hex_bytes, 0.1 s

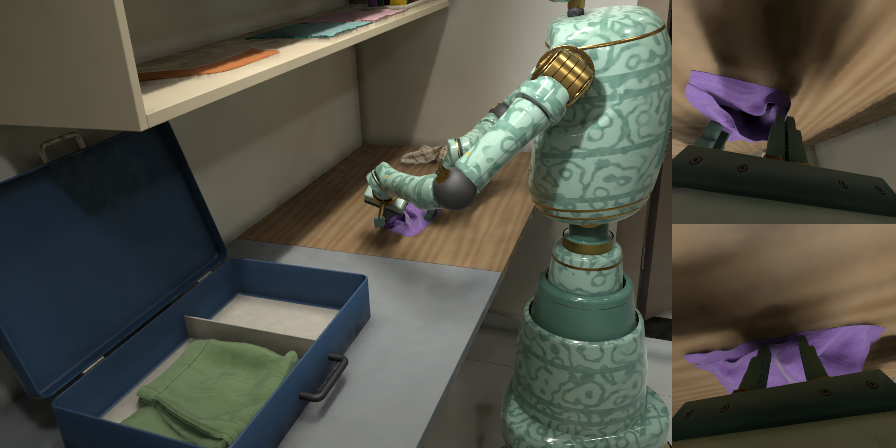R 210 732 1735, -38 91 17, -41 0 -91, 36. L 85 705 1696, 5 73 69, -87 -31 39, 2. Base. Camera 748, -3 39 92, 100 9 0

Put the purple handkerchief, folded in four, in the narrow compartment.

800800800800800800AB483A8347EA82783C7D1FFF800800800
